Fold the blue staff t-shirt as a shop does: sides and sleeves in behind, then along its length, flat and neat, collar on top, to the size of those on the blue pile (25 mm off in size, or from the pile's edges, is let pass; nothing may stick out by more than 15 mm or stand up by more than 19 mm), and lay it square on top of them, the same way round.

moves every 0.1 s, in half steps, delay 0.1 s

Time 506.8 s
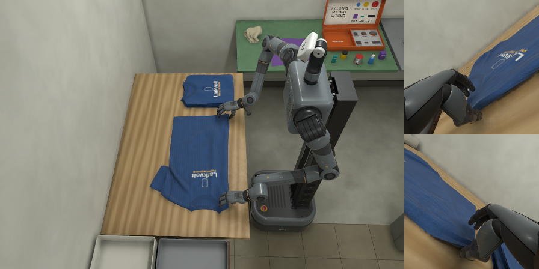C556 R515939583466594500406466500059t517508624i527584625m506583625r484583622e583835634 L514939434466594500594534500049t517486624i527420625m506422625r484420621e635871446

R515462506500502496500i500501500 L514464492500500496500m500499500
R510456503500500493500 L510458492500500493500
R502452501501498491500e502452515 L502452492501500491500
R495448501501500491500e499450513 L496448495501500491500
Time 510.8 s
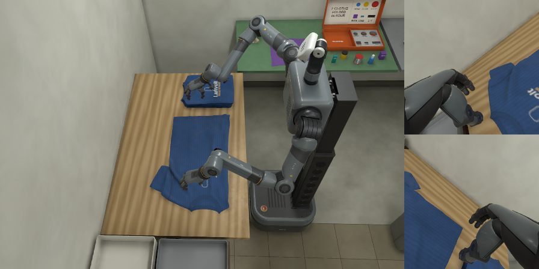C556 R470887580500600500400500501063t517507624i527586625m506586625r484586621e561801631 L470887435499600500600501500052t517488624i527419625m506419624r484419621e578869426

R500550500e498546499 L500550500e502544501
R500550500e498546499 L500550500e502544501
R500546500e500546500 L500546500e500542500
R500540500e500542500 L500540500e498540499
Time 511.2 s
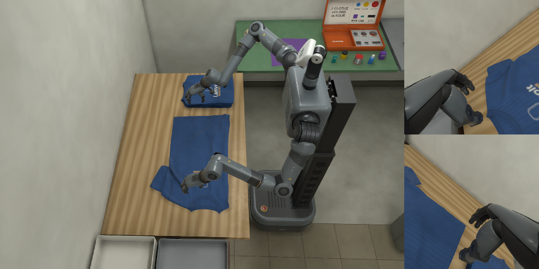C556 R470897580500600500400500501063t517507624i527586625m506586625r484586621e561811631 L470897435499600500600501500052t517488624i527419625m506419624r484419621e579878426

R502530501e502536501 L501530498e496538500
R502514501e503520502 Le494526499
R500502500
hold
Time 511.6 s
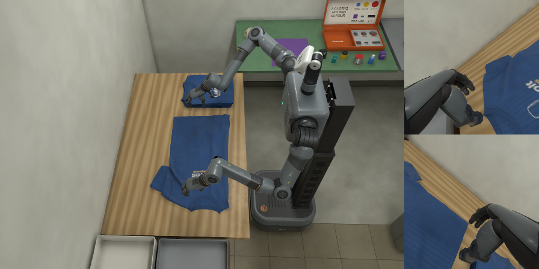C556 R470904580500600500400500501063t517507624i527586625m506586625r484586621e562818631 L470903435499600500600501500052t517488624i527419625m506419624r484419621e578886426

L502502501
hold
R500502500t500499500i500501500m500501500r500501500 Lt500498500i500502500m500502500r500502500
R495508501 L493508500t500496500m500501500r500503500
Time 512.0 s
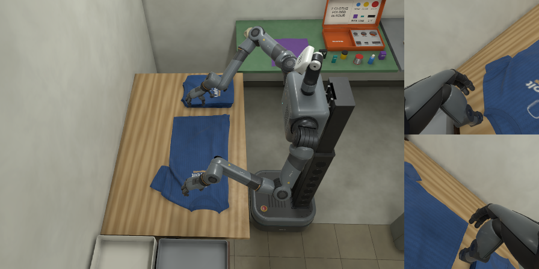C556 R470903580500600500400500501063t517507624i527586625m506586625r484586621e561818631 L470903435499600500600501500052t517488624i527419625m506419624r484419621e578886426

R490516501 L487516502t500488499i500506500m500503500
R486524501 L482524503t500498500i500501500m500501500r500501500
R482528503 L477528503t500491499i500506499m500504499
R482532503 L474532505t500504500i500499500m500501500
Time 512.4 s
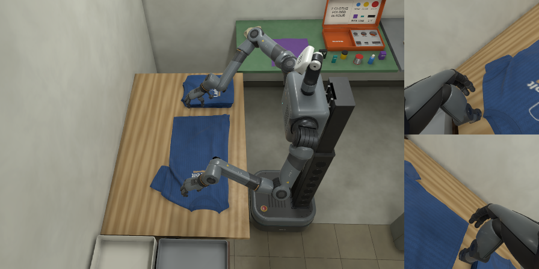C556 R469906580500600500400500501064t517506624i527587625m506587625r484587621e560820630 L468906435499600500600501500041t517480623i526423625m506421624r485422621e577886427

R481534505 L474534505498498499500t500504500i500499500
R479536504 L474536505
R477538503 L471536506500500500500
R476538504 L472538504
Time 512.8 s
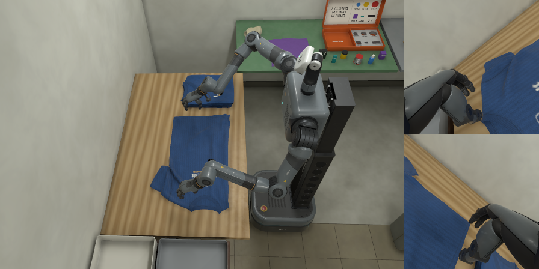C556 R464914581500600500400500501064t517506624i527587625m506587625r484587621e556825627 L462914437500600500600500500044t517483623i526422625m506422624r485422621e573886429

R476536504 L470536503
R479536504 L472538504
R479534504 L473534507
R482532503 L475532506
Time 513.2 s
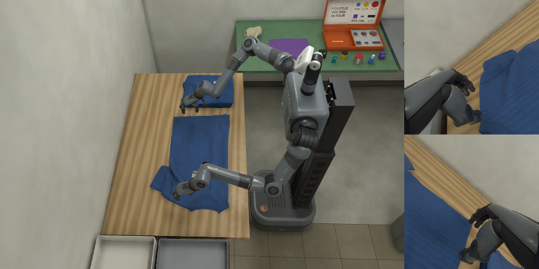C556 R459922582500600500400500501064t517506624i527587625m506587625r484587621e552831623 L456922437500600500600500500045t517484623i526422625m506422624r485422621e568885432

R482530503e485516482 L477528503
R485526502 L480526502
R487520502 L485522502
R493512500 L492514502
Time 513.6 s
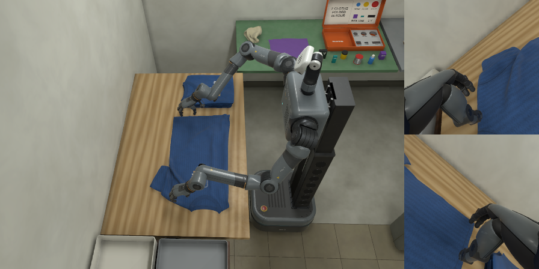C556 R455929583500600500400500501064t517506624i527587625m506587625r484587621e549835620 L451929438500600500600500500045t517484623i526422625m506422624r485422621e564883434

hold
R502500501
hold
hold
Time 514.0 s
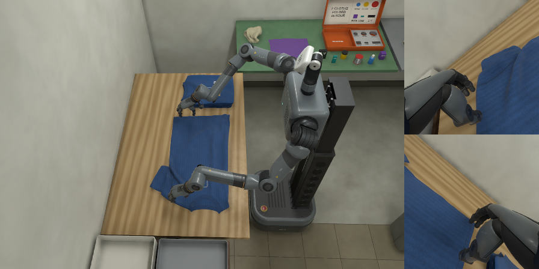C556 R454930583500600500400500501064t517506624i527587625m506587625r484587621e549836619 L450930439500600500600500500045t517484623i526422625m506422624r485422621e563883435

R500506500 L500506500
R500512500 L499512502
R499518497 L499518502
R499522497 L499520502
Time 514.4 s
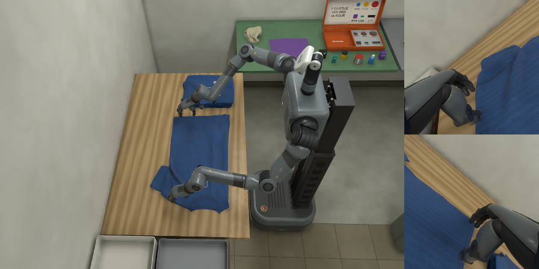C556 R454931583500600500400500501064t517506624i527587625m506587625r484587621e549837618 L450932439500600500600500500045t517484623i526422625m506422624r485422621e563883435

R501526498 L501524503
R501526498 L501526503
R501528498 L501526503
R500526500 L501526503
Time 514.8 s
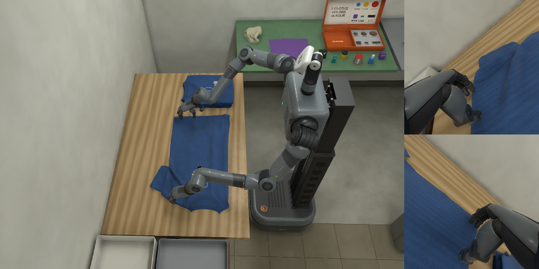C556 R455937582500600500400500501064t517506624i527587625m506587625r484587621e548841617 L450937439500600500600500500045t517484623i526422625m506422624r485422621e563883437

R499524497 L501524503
R498524499 L499522502
R499520497 L499520502
R501516498 L499516502
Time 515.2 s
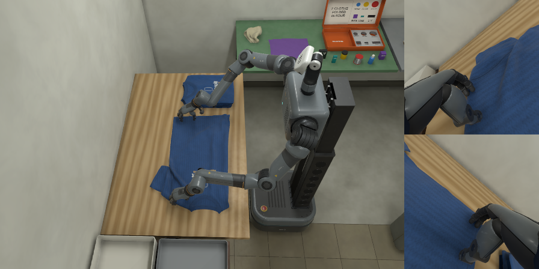C556 R454942582500600500400500500064t517506624i527587625m506587625r484587621e548845614 L450942440500600500600500500045t517484623i526422625m506422624r485422621e562884438

R502510501 L500508500
hold
L500504500m500499500
hold
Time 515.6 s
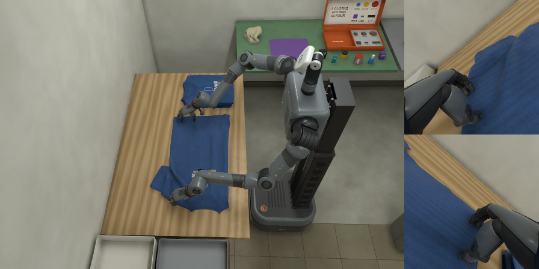C556 R454944582500600500400500500064t517506624i527587625m506587624r484587621e548847613 L450944440500600500600500500045t517484623i526422625m506422624r485422621e562883439

hold
Rt500501500m500501500 L500506500
hold
Lt500500501m500499501
R500506500
Lt500501501
L500508500
Lt500501500
L500510500
L500512500
hold
Rm500500501
Rt501500500 Lm500498500
Lt500501499
Rt500502500i500497500m500498500r500498500 L500512500501500498500t500498499i500502500m500502500r500502500
R500508500t500505500i499494500m500495500r500496500 Lt500495500i500505500m500504500r500505500
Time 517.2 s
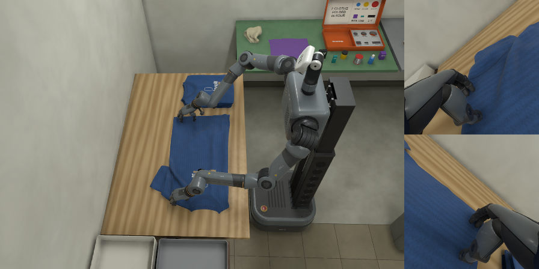C556 R454944582499600500400499500064t517506624i527587625m506587625r484587621e548847613 L450944440500600500600500500045t517484623i526422625m506422624r485422621e562883439

Rr500496500 Lm500504500
Rt500505500i499495500m500495500r500495500 Li500505500m500504500r500505500
Rt500505500i500495500m500495500r500495500 Lt500495500i500505500m500504500r500505500
Rt500505500i500495500m500495500r500495500 Li500505500m500504500r500505500
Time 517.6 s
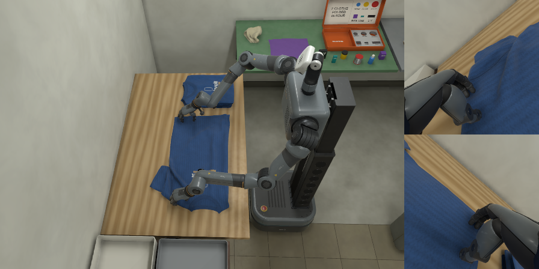C556 R455944582500600500400500500056t517509624i527581625m506583625r484582621e548847613 L450944440500600500600500500038t516482624i526427625m506427624r485427621e561883439

Rt500505500i500495500m500495500r500495500 Lt501495500i500505500m500504500r500505500
Rt500505500i500495500m500495500r500495500 Lt501495500i500505500m500504500r500505500
Rt500505500i500495500m500495500r500495500 Lt501494500i500505500m500504501r500505500
Rt500505500i500495500m500495500r500494500 Lt501494500i500505500m500504501r500505500
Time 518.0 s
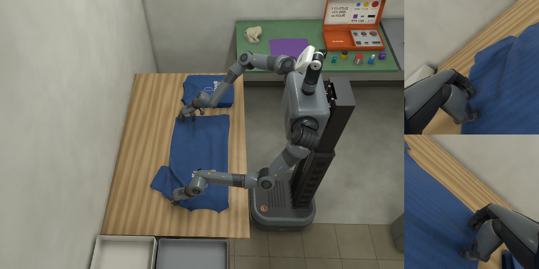C556 R455944582500600500400500501048t516512623i526576625m506577625r485576621e548847613 L450944440500600500600500500030t516479624i525432625m506432624r486434621e561883439

Rt500505500i500495500m500495500r501494500 Lt501493500i500505500m500505500r500505500
Rt500505500i500495500m500495500r501494500 Lt500493500i499505500m500505500r500505500
Rt500506500i500495500m500495500r501494500 Lt500493500i499506500m500505500r500505500
Ri500495500m500495500r501494500 Lt500493499i499506500m500505500r500505500
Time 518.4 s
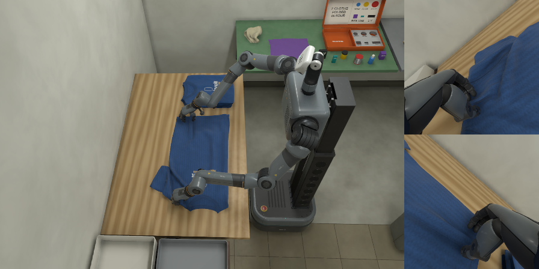C556 R455944582500600500400500501039t516515624i526570625m506571624r486568621e548847613 L450944440500600500600500500020t516474624i525437625m506437625r486440621e561883439

Rt501506500i500495500m500495500r501494500 Lt501492499i499506500m500505500r500505500
Rt501506500i500495500m500495500r501494500 Lt501493500i499507500m500505500r500505500
Rt501506500i500495500m500495500r501494499 Lt500494500i499507500m500505500r500505500
Rt500507500i499495500m500495500r501494499 Lt500494500i499508499m500505500r500505500
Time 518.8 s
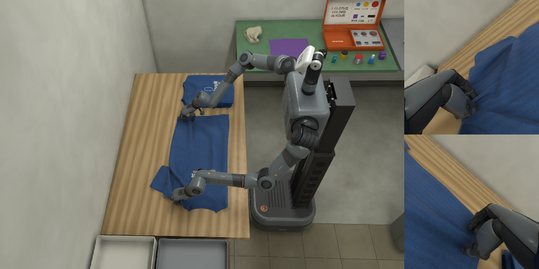C556 R455944582500600500400500501030t516518624i525565625m506565624r486561621e548847613 L449944440500600500600500500007t517467624i524443626m506443625r487446621e561883439

Rt500507500i499494500m500495500r501494500 Lt500493499i499508498m500505500r500506500
Rt500508500i499494500m500495500 Lt500492499m500506499
Rt501508500i499494500m500495500r500495500 Lt500497499m500506499
Rt501508499i499493499m500495500r501494500 Lt501487496i499507498m500504498
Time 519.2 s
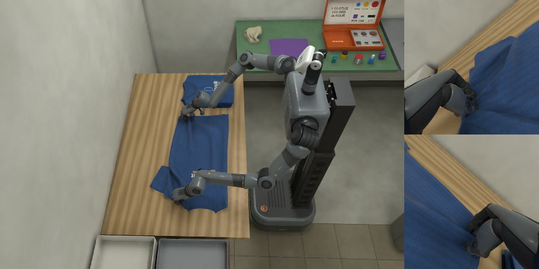C556 R455944582500600500400500501018t516524624i525559625m506559624r487555621e548847613 L449944440500600500600500500001t516465625i524448625m506447625r487452621e561883439

Rt501508499i499493499m500495500r501494500 Lt503476491i499513495m500507496
Rt500508499i499494499m500495500 Lt505466486i498519492m500509495
Rt500507500i500495500m500495500
Rt500502500i500495499m500495500
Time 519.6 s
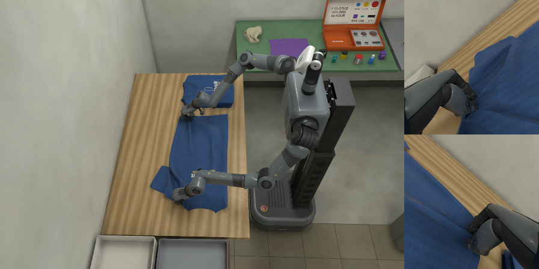C556 R455944582500600500400500501007t517529624i524552625m506553625r487548621e548847613 L450944440500600500600500500000t516464624i524449625m506447625r487452621e561883439

Rm500494500 Lt505467485m500510495
Rt501514496i499493497m500497498 Li498519491
Rt502525492i499488495m500495496
Rt504534487i499484493m500493495
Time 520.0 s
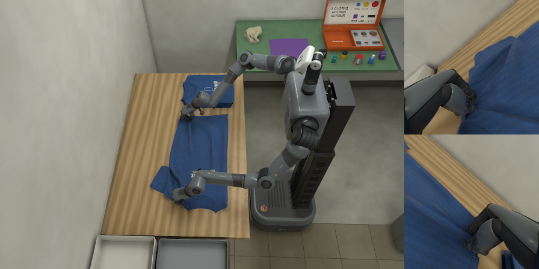C556 R454944582500600500400500501003t516529624i524549624m506549624r487548621e548847613 L450944440500600500600500500000t516464624i524448625m506447625r487452621e561883439

hold
hold
Rt504532487i499484492
Rt504533487i499483492m500491496
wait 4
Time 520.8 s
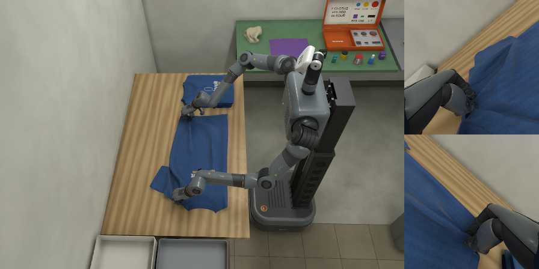C556 R455944582500600500400500501002t516531624i524549625m506550625r487548621e548847613 L450944440500600500600500500000t516463624i524448625m506447625r487452621e561883439

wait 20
R508502502 L509506496
R520494502501500498500 L518496497
R527486505499500497500e511476525 L526486495
R533476503 L529476494
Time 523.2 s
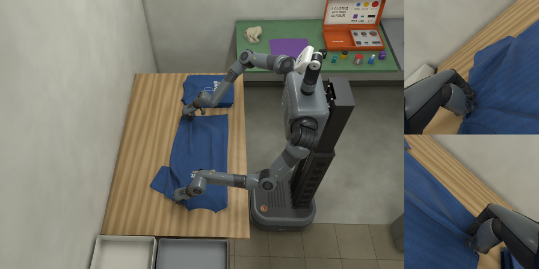C556 R457943582501600500400501501002t516532624i524549625m506550625r487548621e549846616 L452943440501600500600499500000t516463624i524448625m506447625r487452621e564884438

R536470505501500498500m500490495 L534470494
R539472505500500496500 L534466497
R537470504 L534466497
R540468503499498497500 L534466494
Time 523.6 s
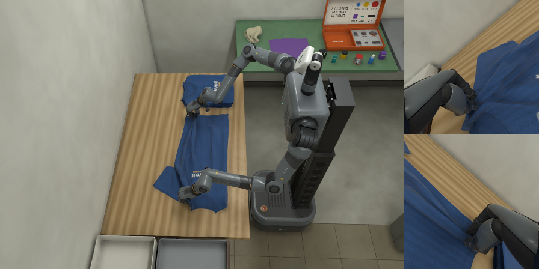C556 R465937583502600500400502501002t516532624i524549625m506550625r487548621e553840622 L459937439500600500600500500000t515463624i524448625m506448625r487452621e571887435

R542466504500500496500 L536464494
R542464504500500496500 L541462494
R542462504500500496500 L541462497
R540462503500500493500 L540462496
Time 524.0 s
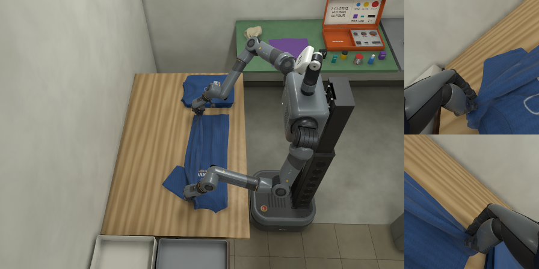C556 R474929584505600500400505500002t516532624i524549625m506550625r487548621e559833628 L467929438500600500600500500000t515463624i524448625m506448625r487452621e579889432

R539464505 L538462495
R539464505499498495500 L538462495
R537464504500500496500e521462515 L538462495
R537464504501500494500 L538462495
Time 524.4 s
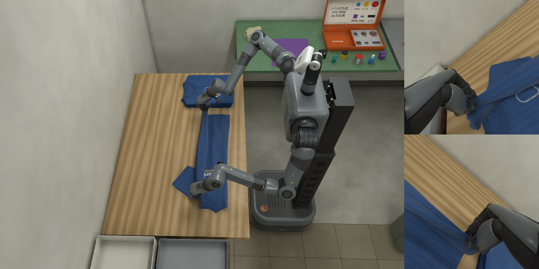C556 R482921585508600500400508500002t516531624i524549625m506550625r487548621e565826633 L475920437500600500600500500000t515463624i524448625m506448625r487452621e586890429

R536466503501500494500 L535466495
R531470502499500495500 L533468496
R528472503499500495500 L530470497
R526472504 L527472498
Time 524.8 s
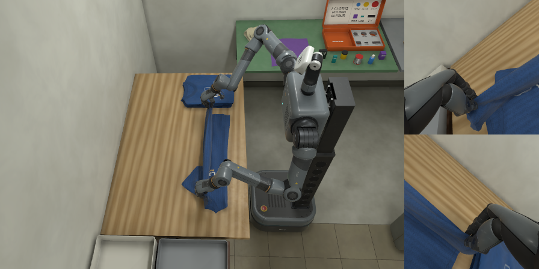C556 R490914585512599500401512501002t516531624i524549625m506550625r487548621e570819635 L483912436500600500600500500000t515463624i524448625m506448625r487452621e591890427

R522476502 L523478497
R518480501502498497500 L518480497
R511488502 L511488497
R503496499499500497500
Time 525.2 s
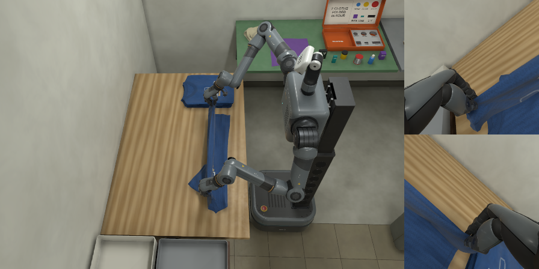C556 R494909586514599501401514500002t516531624i524549625m506550625r487548621e574815637 L488908436500600500600500500000t515463624i524448625m506448625r487452621e595890426

hold
R499500502500500500500
hold
hold
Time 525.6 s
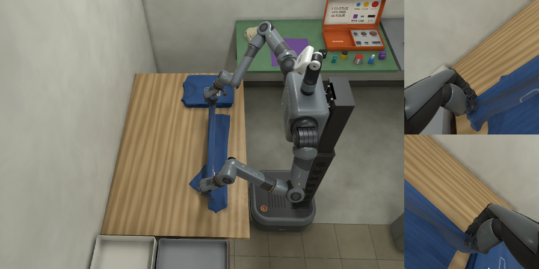C556 R494909586514599500401514500002t516531624i524549625m506550625r487548621e575815637 L488908436500600500600500500000t515463624i524448625m506448625r487452621e595890426

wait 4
R500500500
hold
R503498499 L504498500
R509492501 L512490500
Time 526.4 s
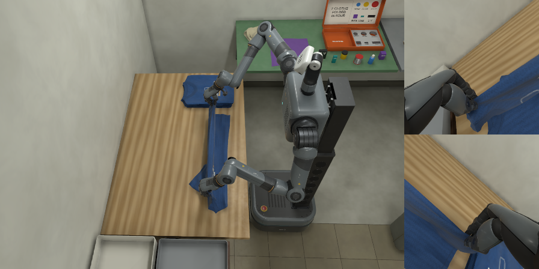C556 R495909586514599500401514500002t516531624i524549625m506550625r487548621e575815637 L488908436500600500600500500000t515463624i524448625m506448625r487452621e595890426

R515484502 L517482499
R521480501 L524476498
R523478500 L527472498
R525476501499500497500 L530470497
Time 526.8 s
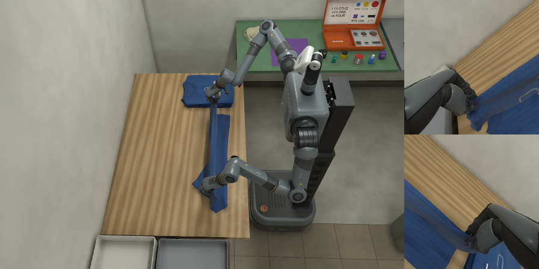C556 R498906586514599500401514500002t516531624i524549625m506550625r487548621e578813638 L492904436500600500600500500000t515463624i524448625m506448625r487452621e597889425

R525474501 L532468498
R527474502 L534468497
R529474501501500498500 L535466495
R529472501 L534466497
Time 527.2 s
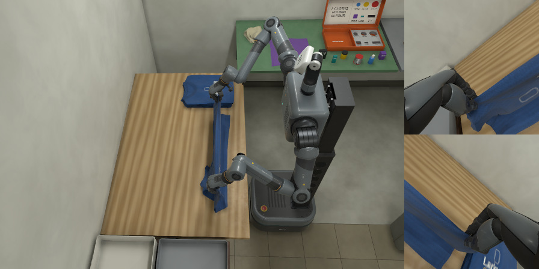C556 R503900586515599500401515500002t516531624i524549625m506550625r487548621e583809639 L499897435500600500600500501000t515463624i524448625m506448625r487452621e601889424

R528472500501500498500 L534466497
R528474500499500497500 L533468496
R523476500 L529472499
R516482500 L520480498
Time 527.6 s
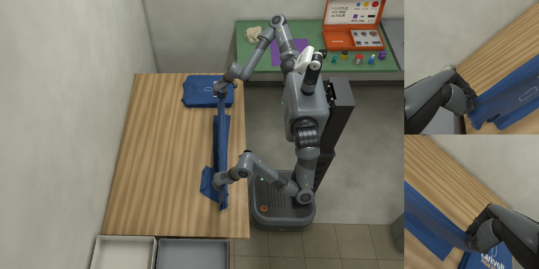C556 R510894586516599500401516500002t516531624i524549625m506550625r487548621e590806639 L506890435500600500600500501000t515463624i524448625m506448625r487452621e605888423

R511490502501500498500t504533486 L513486498
R508492502e507488497 L510490499
R508492502e506478494 L510490499
R507490500e506480494 L513488498498500499500e498506511
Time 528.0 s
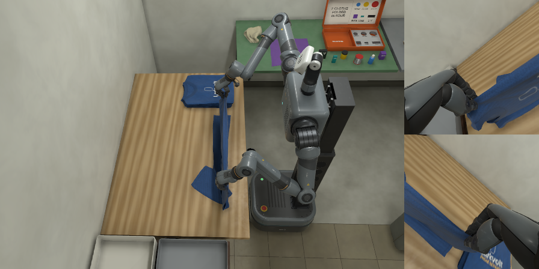C556 R512892586517599500401517500002t516531624i524549625m506550625r487548621e593803639 L509887435500600500600500501000t515463624i524448625m506448625r487452621e606888423

R510490499499500497500e508484495 L514486497e489518533
R511490502e508486495 L513486498e484524546
R506494501e507490497 L507490500e489516533
hold
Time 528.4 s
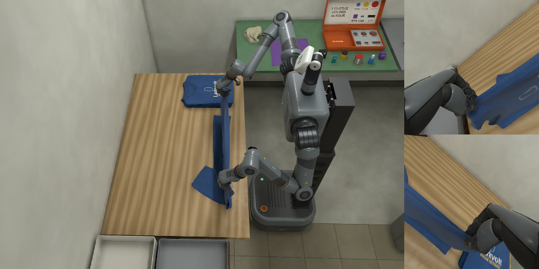C556 R514889586518598500402518501002t516531624i524549625m506550625r487548621e595800638 L512884434500600500600500501000t515463624i524448625m506448625r487452621e604891429

L501500498
hold
hold
hold
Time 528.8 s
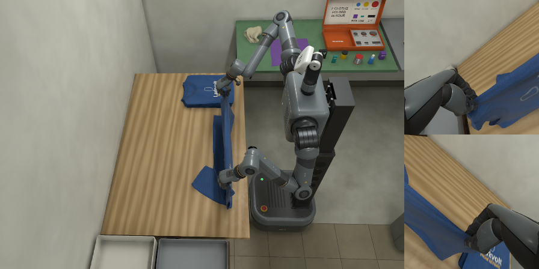C556 R514890586518598500402518501002t516531624i524549625m506550625r487548621e595799638 L512884434501600500600499501000t515463624i524448625m506448625r487452621e604892430

hold
hold
hold
hold
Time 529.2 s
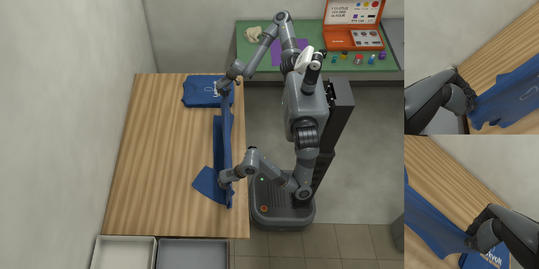C556 R514890586518598500402518501002t516531624i524549625m506550625r487548621e595799638 L512884434501600500600499501000t515463624i524448625m506448625r487452621e604892430

hold
hold
hold
hold
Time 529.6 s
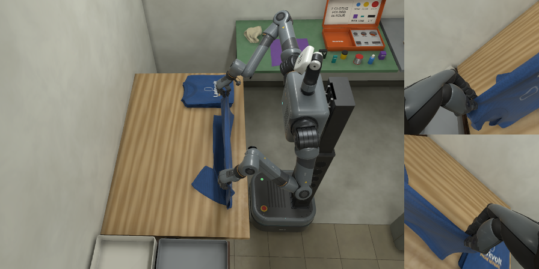C556 R514890586518598500402518501002t516531624i524549625m506550625r487548621e595799638 L512884434501600500600499501000t515463624i524448625m506448625r487452621e604892430

hold
hold
hold
hold
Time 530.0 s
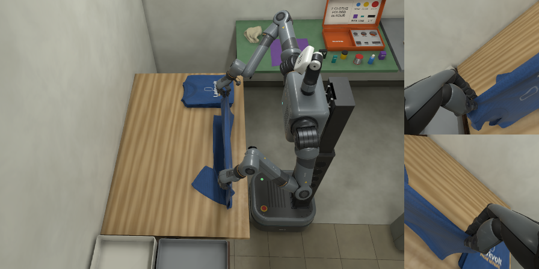C556 R514890586518598500402518501002t516531624i524549625m506550625r487548621e595799638 L512884434501600500600499501000t515463624i524448625m506448625r487452621e604892430

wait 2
R497502501 L493502500
R493506500 L484506500
R488508500 L479508499501500498500
R486510501 L478508498
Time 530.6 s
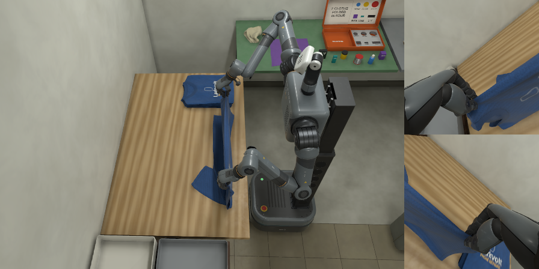C556 R513890586518598500402518500002t516531624i524549625m506550625r487548621e593799638 L510884434501600500600499501000t515463624i524448625m506448625r487452621e603892430

R485512502 L478510498
R485512502e482502499 L478512498498500499500
R485512502 L478514498499500497500
R485516502 L477516500
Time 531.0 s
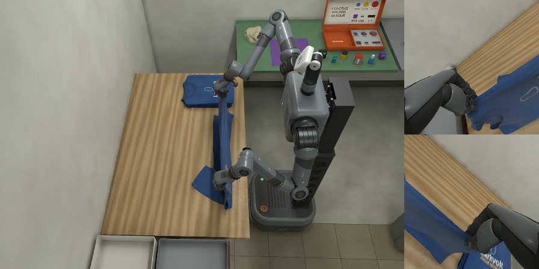C556 R510892586518598500402518501002t516531624i524549625m506550625r487548621e589798637 L505887434502600500600498501000t515463624i524448625m506448625r487452621e599892430

R481516500 L475518499499500497500
R481518500e473504495 L476522497499500497500
R480520502501500498500e475508499 L475524499499500497500
R482522503 L477526500499502497500
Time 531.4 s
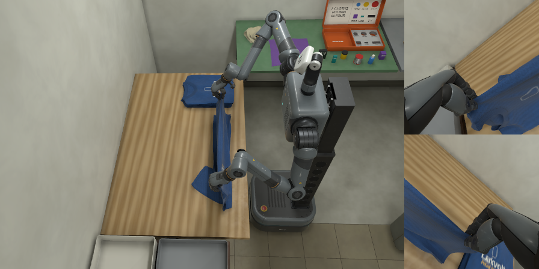C556 R506896586518598500402518500002t516531624i524549625m506550625r487548621e583798636 L500891434504600500600496501000t515463624i524448625m506448625r487452621e596891429

R480522502 L477528500500500496500
R480522502499500497500e474512496 L475530499
R480524502e478520498 L473530498501500498500
R479524504e479522499 L475532499500500496500
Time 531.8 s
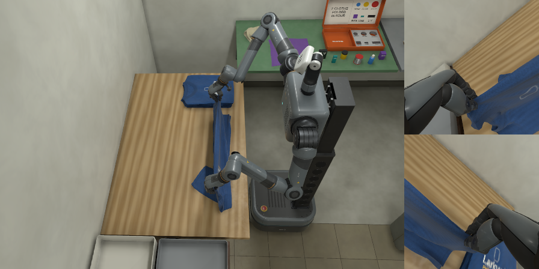C556 R502901587520598500402520500002t516531624i524549625m506550625r487548621e577800635 L495897434507600500600493501000t515463624i524448625m506448625r487452621e593891429

R478524501e474516494 L475532499
R477526503501500498500 L473532498499500497500
R476528502 L472532500500500496500
R474526501499500497500 L472532500500500496500
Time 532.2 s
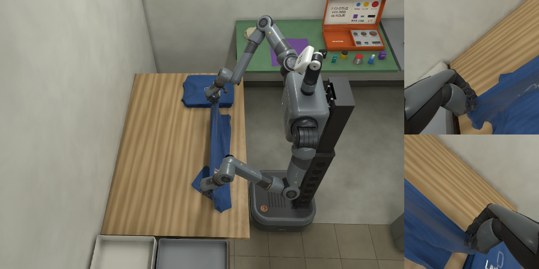C556 R497906587521598500402521500002t516531624i524549625m506550625r487548621e571803633 L489904434510600500600490501000t515463624i524448625m506448625r487452621e589891430

R473528502499500497500 L471532499499500495500
R475530503499500497500 L471532499499500495500
R473530502499500497500 L471530499500500493500
R473528502502500497500 L471530499501500494500
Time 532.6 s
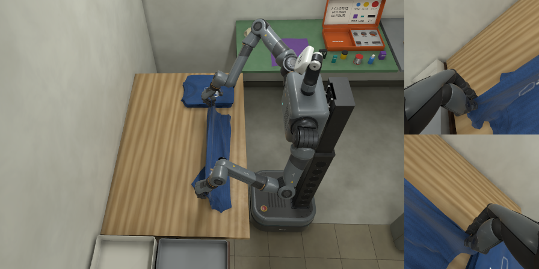C556 R491912586523597500403523500002t516531624i524549625m506550625r487548621e564806630 L483911434515599500599485501000t515463624i524448625m506448625r487452621e584890430

R471528501502500497500 L471530499500500496500
R471530501499500497500 L472532500499500495500
R472530504499500497500 L472530500499502495500
R472530504 L472530500501502494500
